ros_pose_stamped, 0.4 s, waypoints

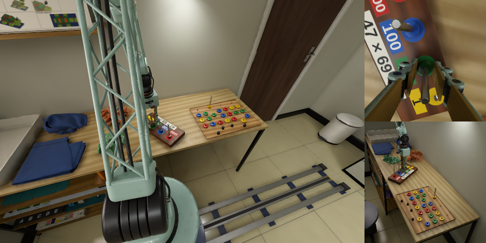R -51 -568 65, 0 0 -100, 99 12 0, 34. Base. Head -108 44. Camera -45 132 727, -22 -69 -69, -95 31 0
pose: {position: {x: -0.0506, y: -0.5680, z: 0.0648}, orientation: {x: -0.662, y: -0.750, z: 0.000, w: 0.001}}
gripper: {position: 0.0340}
base: {forward: 0.0000, left: 0.0000, turn_left: 0.000}
head: {pan: -1.883, tilt: 0.767}

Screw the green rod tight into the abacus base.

pose: {position: {x: -0.0506, y: -0.5680, z: 0.0650}, orientation: {x: -0.663, y: -0.749, z: 0.000, w: 0.001}}
gripper: {position: 0.0413}
base: {forward: 0.0001, left: 0.0000, turn_left: 0.000}
